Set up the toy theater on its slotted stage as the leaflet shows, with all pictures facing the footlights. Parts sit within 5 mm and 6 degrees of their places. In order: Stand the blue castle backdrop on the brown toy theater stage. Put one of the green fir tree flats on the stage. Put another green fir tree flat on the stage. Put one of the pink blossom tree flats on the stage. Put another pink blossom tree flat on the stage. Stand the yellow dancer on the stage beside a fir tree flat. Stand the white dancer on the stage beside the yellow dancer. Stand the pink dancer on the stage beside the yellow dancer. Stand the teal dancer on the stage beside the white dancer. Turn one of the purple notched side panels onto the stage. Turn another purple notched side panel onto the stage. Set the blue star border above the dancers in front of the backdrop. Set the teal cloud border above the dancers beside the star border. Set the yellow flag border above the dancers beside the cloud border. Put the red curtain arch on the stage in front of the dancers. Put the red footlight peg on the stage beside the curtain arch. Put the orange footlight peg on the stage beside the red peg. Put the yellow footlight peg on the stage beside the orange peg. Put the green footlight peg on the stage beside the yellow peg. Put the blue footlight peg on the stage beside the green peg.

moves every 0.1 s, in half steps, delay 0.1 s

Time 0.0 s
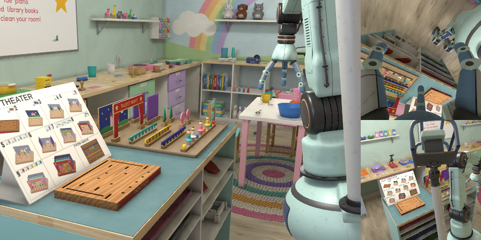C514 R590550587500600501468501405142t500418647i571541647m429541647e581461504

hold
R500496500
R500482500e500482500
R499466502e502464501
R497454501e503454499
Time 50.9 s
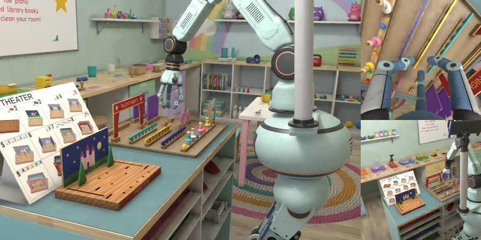C514 R487583645491599491407494535031t500476646i521512647m480512646e542459613

R540500598497500497500
R538506593
R536514588499500497500
R528524571
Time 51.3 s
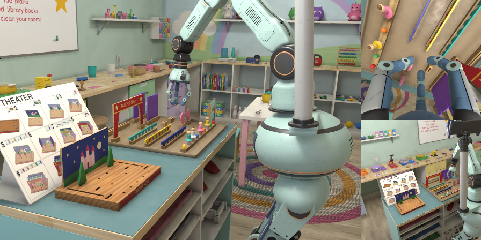C514 R496584666493599489407497535031t500476646i521512647m480512646e545463625

R521534551
R513536530501500498500
R505532513
R500524504500500500500
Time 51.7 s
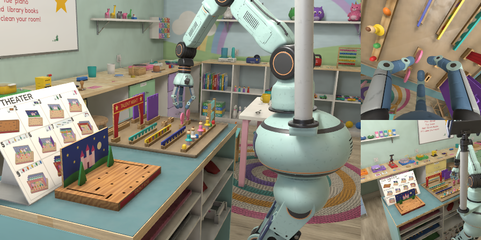C514 R500590675494599488406499535031t500476646i521512647m480512646e545469633

hold
hold
hold
hold
R500514500t500505500i495497500m504497500
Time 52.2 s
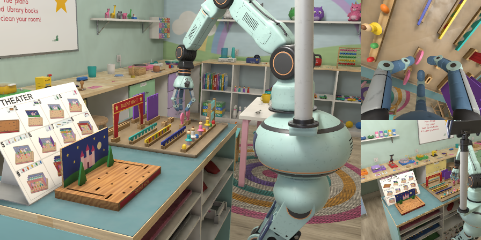C514 R500593676494599488406499535031t500476646i521512647m480512646e544471635

R500528500
R500534500t500505500i495497500m504497500
R500532500t500505500i495497500m504498500
R500526500t500505500i495497500m504498500
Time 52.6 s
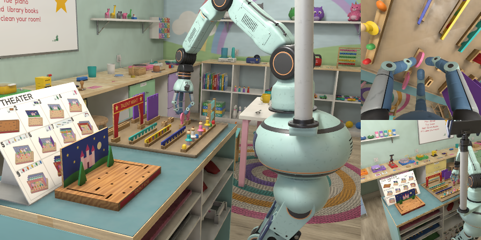C514 R500598676494599488406499535022t500481646i516509647m483509647e543474636

R500520500t500505500i495497500m504498500
R500510500t500505500i495497500m504498500
Rt500505500i495497500m504497500
Rt500499500i499499499m505497500
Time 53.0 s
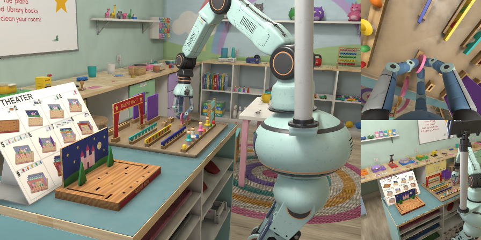C514 R500602676494599488406499535011t500486647i511506647m488507647e541477637

Rm505497500
Rt500499499m506497499
Rt500504499i497498499m502498499
Rt500509497i492495497m506496496
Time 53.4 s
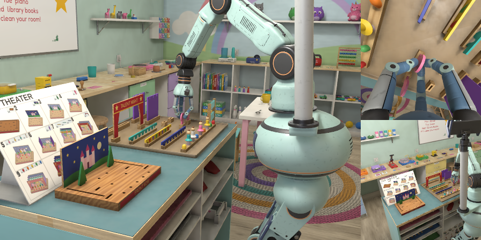C514 R500602676494599488406499535007t500485647i510506646m492505647e541477637

R500498500t500512495i488493493m509493493
R500484500t500512494i488492492m511491491
R500468500t500512494i489491493m511491492
R498450490
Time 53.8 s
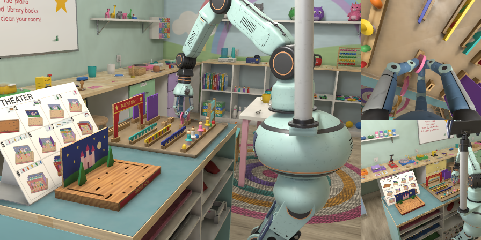C514 R500601676494599488406499535002t500488647i506505645m494505646e542476637

R493442477
R483450449
R473464421
R469480406
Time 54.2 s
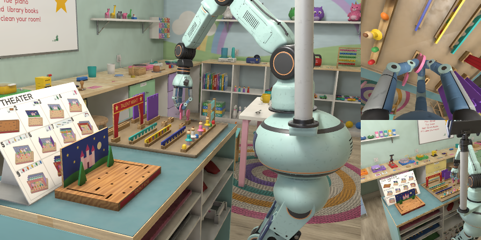C514 R498590670494599488407498536002t500488647i506505646m494505646e544468630

R467490401i490491493m510490493
R467496401
R466498398
R466498398
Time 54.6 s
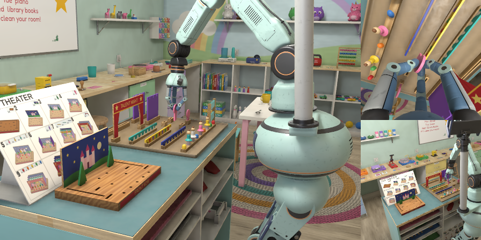C514 R491587649494599488406498535002t500487647i506504646m494504646e542462619

R466498398
R467498401i491490493m509490493
R467500401
R467498401
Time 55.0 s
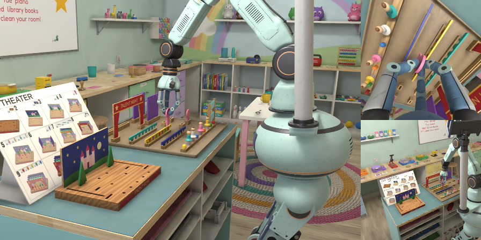C514 R484586626494599488406499535002t500487647i506504646m494504646e539459608

R466498398
R467498401
R467498401
R466498402
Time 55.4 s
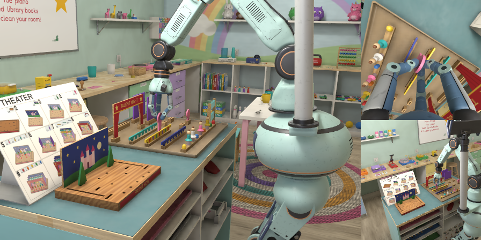C514 R476586604494599488406499535002t500487647i506504646m494504646e535459597

R465498400
R465496400
R466498398
R465498400
